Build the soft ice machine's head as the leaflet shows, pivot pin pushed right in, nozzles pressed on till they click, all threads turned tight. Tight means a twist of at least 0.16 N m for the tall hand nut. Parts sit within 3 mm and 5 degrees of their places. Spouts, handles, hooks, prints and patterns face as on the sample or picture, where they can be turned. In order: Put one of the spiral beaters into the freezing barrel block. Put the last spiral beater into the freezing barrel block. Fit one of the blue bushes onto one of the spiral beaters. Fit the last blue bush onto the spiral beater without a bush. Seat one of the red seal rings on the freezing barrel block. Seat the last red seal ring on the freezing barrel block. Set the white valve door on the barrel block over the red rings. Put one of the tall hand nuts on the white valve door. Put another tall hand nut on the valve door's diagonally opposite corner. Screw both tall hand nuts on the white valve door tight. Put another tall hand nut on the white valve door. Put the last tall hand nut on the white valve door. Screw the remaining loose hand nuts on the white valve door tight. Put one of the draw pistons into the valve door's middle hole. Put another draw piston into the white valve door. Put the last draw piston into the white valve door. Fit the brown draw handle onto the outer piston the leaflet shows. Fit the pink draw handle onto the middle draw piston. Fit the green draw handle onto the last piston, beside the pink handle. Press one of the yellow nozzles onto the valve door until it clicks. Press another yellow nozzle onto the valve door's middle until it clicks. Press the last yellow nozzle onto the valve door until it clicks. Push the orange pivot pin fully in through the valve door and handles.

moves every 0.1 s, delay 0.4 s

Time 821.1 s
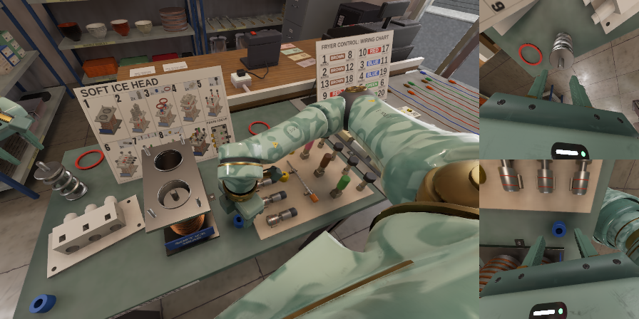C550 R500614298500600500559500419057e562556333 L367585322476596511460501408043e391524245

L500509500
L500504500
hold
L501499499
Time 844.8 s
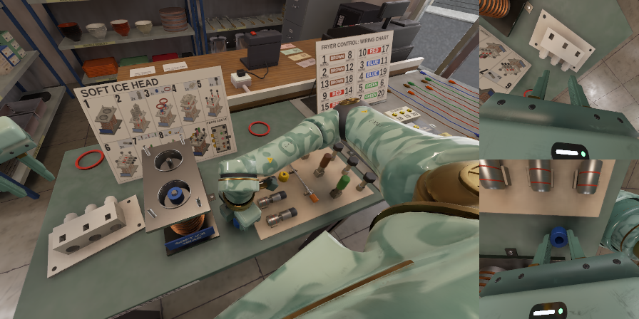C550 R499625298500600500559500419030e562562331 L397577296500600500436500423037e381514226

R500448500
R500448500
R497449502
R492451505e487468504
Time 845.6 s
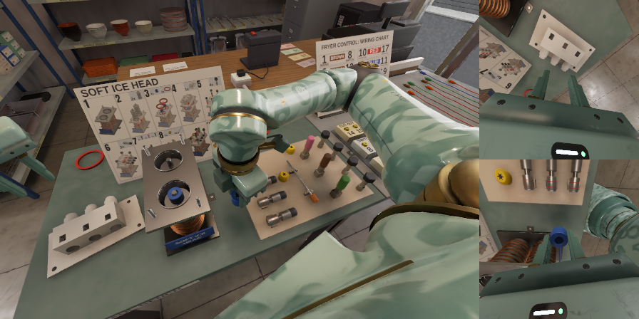C550 R497586300500600500559500419030e559541336 L397577296500600500436500423037e381514226

R455498525
R454499525
R454500526
R455500525
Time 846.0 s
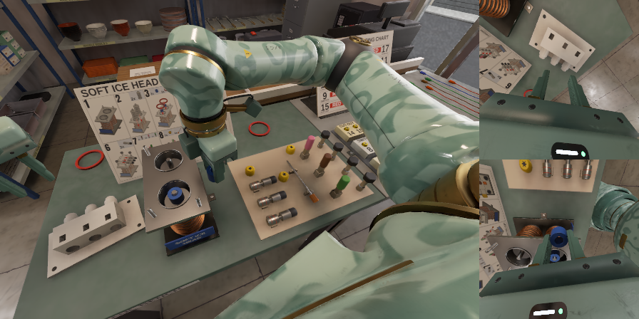C550 R483577307500600499559499419030e550534337 L397577296500600500436500423037e381514226

R465500520
R476501514
R488500507
hold
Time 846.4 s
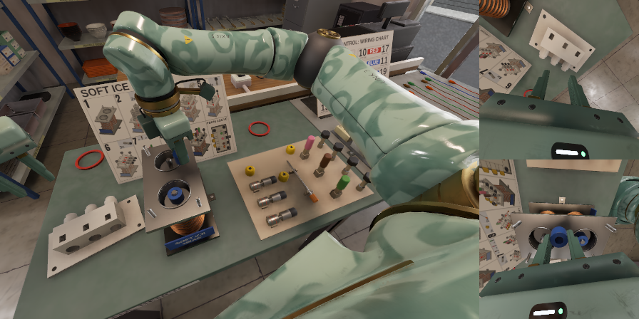C550 R463577319501600499559499419030e535531335 L397577296500600500436500423037e381514226

R500500500
hold
hold
R501502499501501500500
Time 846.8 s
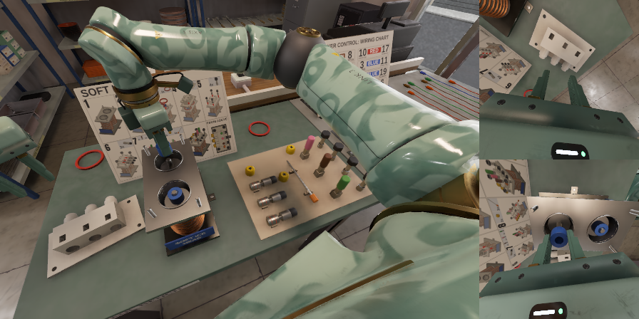C550 R454577324500600499559499419030e526530333 L397577296500600500436500423037e381514226

R500504499
R500505499
R500505499
R500505499
R500506499
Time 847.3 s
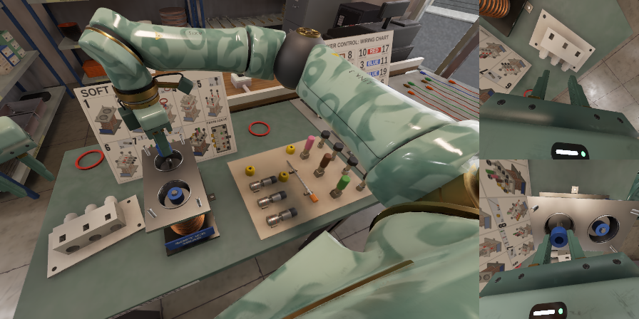C550 R454577324500600500558500419030e526530333 L397577296500600500436500423037e381514226

R500506499
R500505500500501500500
R501504500
R501504499
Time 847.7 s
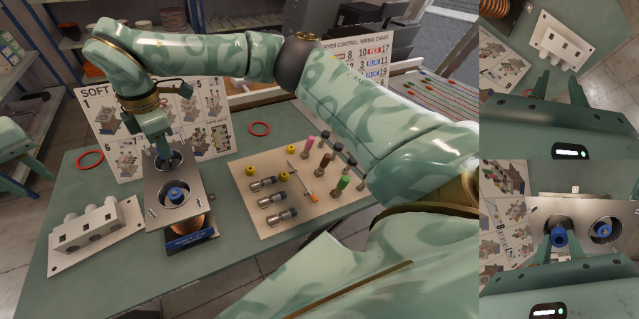C550 R454580324500600500558500419030e525532333 L397577296500600500436500423037e381514226

R500505499
R500505499
R500505500
R501505500
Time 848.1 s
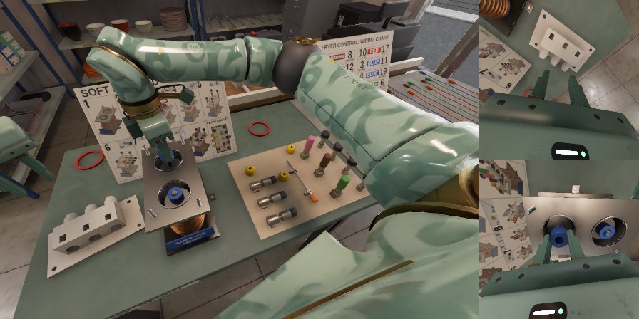C550 R454583324500600500557500418030e525534333 L397577296500600500436500423037e381514226

R501505500
R500505500
R500505500
R500505499
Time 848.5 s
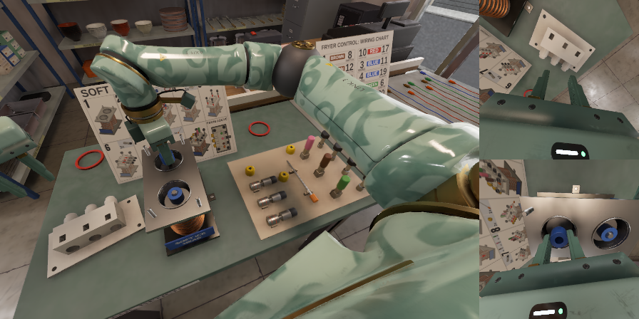C550 R454585324500600500557500418030e525535333 L397577296500600500436500423037e381514226

R501505499
R501505500
R500505500
R500505500
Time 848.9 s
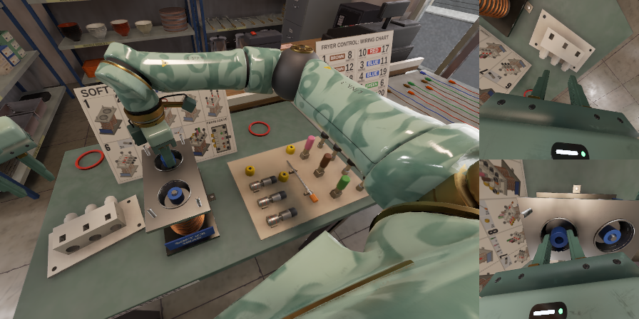C550 R454588324500600500557500418030e525537333 L397577296500600500436500423037e381514226

R500505500
R500505500
R500506500
R500500500
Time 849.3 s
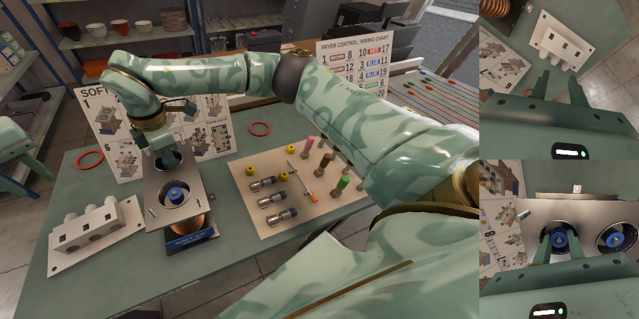C550 R454590324500600500557500418030e526538333 L397577296500600500436500423037e381514226

hold
hold
hold
hold
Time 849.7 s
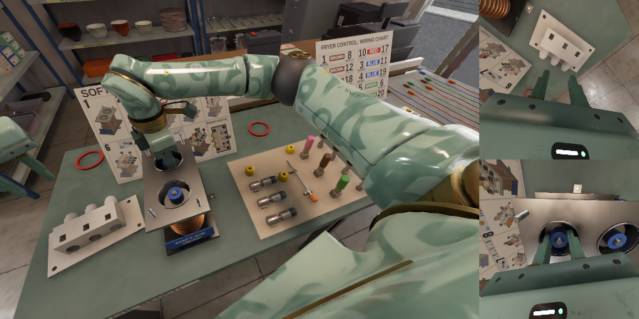C550 R454591324500600500557500418030e525539333 L397577297500600500436500423037e381514226

hold
R500500500500500500510
R500500500500500500507
R501499499
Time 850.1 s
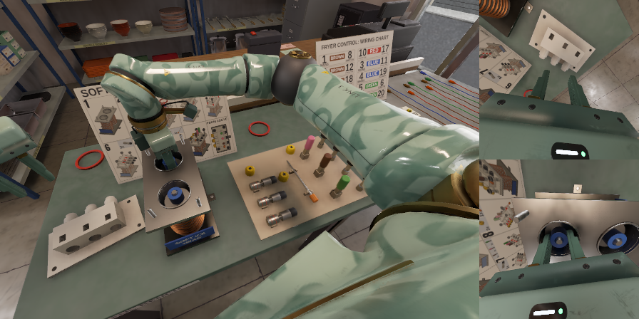C550 R454591324500600500557500418030e525539333 L397577296500600500436500423037e381514226

R501499499
R500496499
R500487500
R500477500
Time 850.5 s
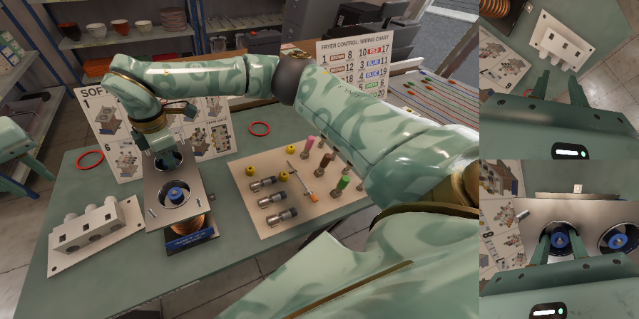C550 R454591324500600500557500418037e525539333 L397577296500600500436500423037e381514226

R501469500
R505469504500498500500
R518482520500494500500
R530495534500490500540
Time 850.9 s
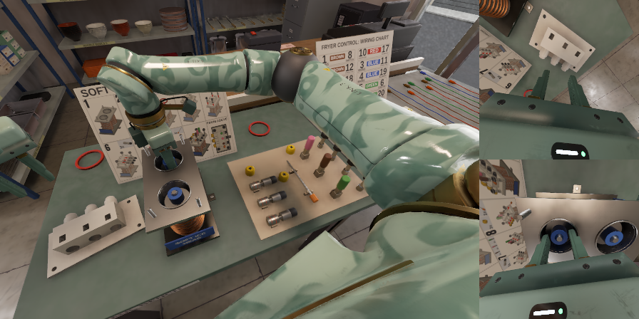C550 R454586324500600500557500418037e525535333 L397577296500600500436500423037e381514226

R534499540500489500540
R535500540500489500540
R534500539500489499540
R533499538500489499540
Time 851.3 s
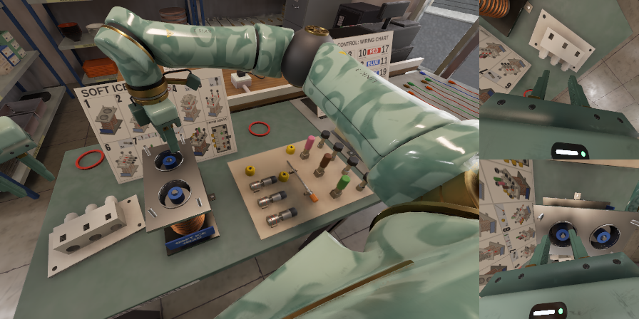C550 R461577332500600500564500423037e533529335 L397578296500600500436500423037e381514226

R534499539500488500533
R534499539500488500500
R534500539501489500500
R534500540501489500500
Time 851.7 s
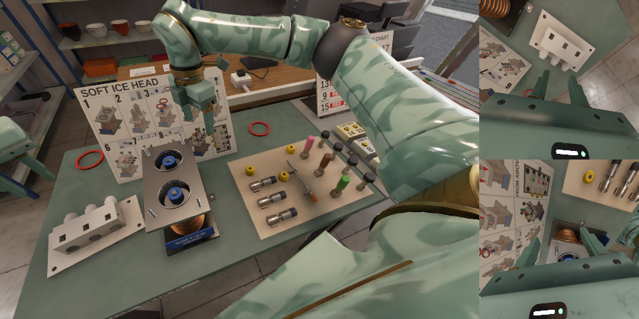C550 R475577348500600500575500434077e544528337 L397577296500600500436500423037e381514226

R534499539500489500500
R534499539500489500500
R533500539501489500500
R534501540501488499500
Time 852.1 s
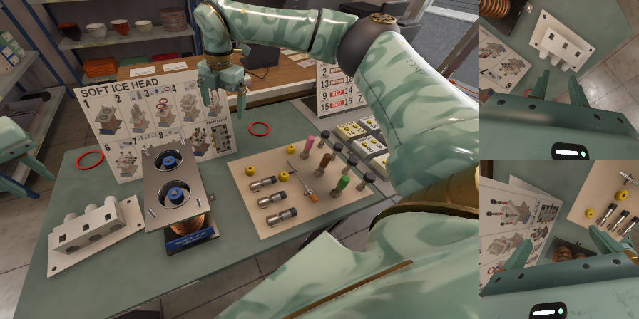C550 R492577367500600499587500450110e557526336 L397577296500600500436500423037e381514226

R534502540501488499500
R531508537501487500500
R527521532501486500500
R521534526501485500500
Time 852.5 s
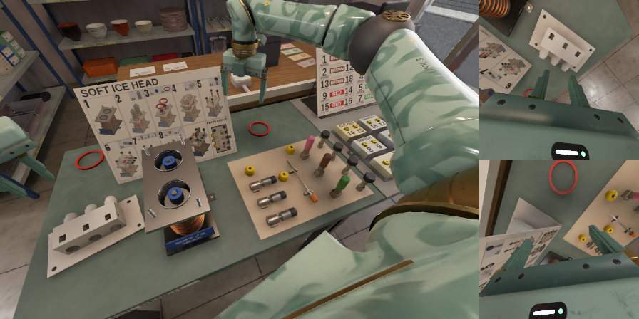C550 R507578385500600499594500466110e560525336 L397577296500600500436500423037e381514226

R512544515501486500500
R504550506501487500500
R500552501501488500500
R499548500501489500500
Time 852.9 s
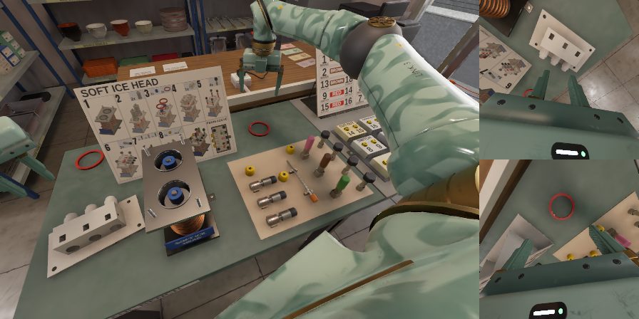C550 R519584398500600499599500484110e557527337 L397577296500600500436500423037e381514226

R499537499500492500500
R500524499500495500500
R499511499
hold
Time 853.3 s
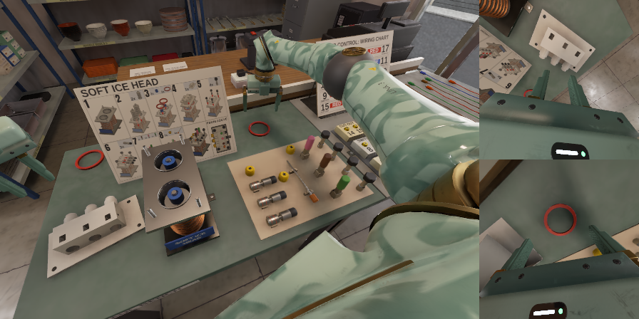C550 R522606401500600499600500504110e553539337 L397577296500600500436500423037e381514226

R500499500
hold
hold
hold
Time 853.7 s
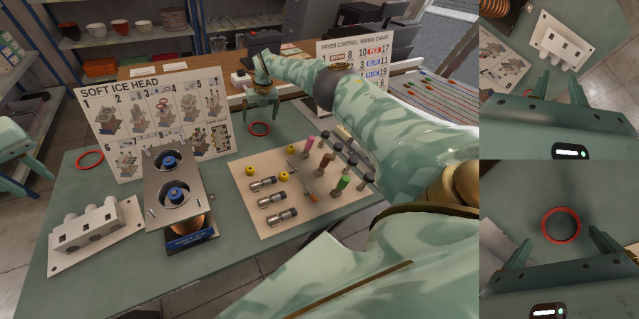C550 R521615401500600499599500510110e549545336 L397577296500600500436500423037e381514226

hold
hold
R500498499
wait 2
R503511499
R505522499
R503526500501499500500
